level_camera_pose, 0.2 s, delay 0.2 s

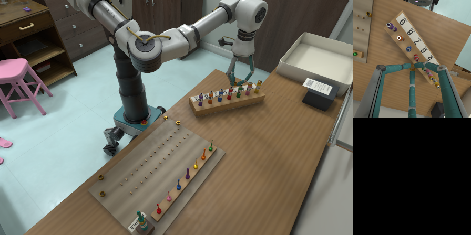R 240 570 718, 0 100 0, 78 0 62, 12, tips 0 -10 198, 11 7 199, -13 8 199. Base. Camera 724, -1 74 67, 100 1 0
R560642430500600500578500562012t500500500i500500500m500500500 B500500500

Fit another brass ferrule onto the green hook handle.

R571640438501600500576500564001t500510497i480492492m521491492
